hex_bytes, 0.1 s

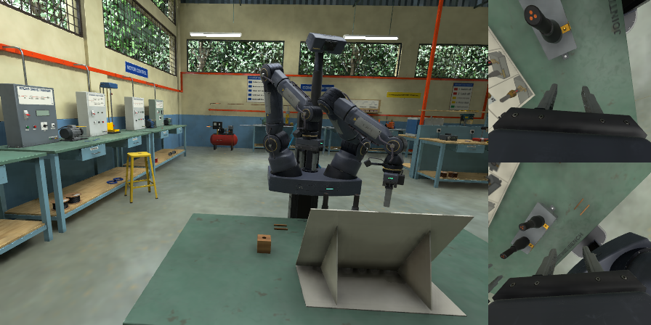R 283 229 1113, 1 100 0, -69 0 72, 50. L 571 333 977, 0 100 0, 51 0 86, 48. Base. Camera 515, 1 19 98, 100 -3 0

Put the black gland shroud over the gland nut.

done
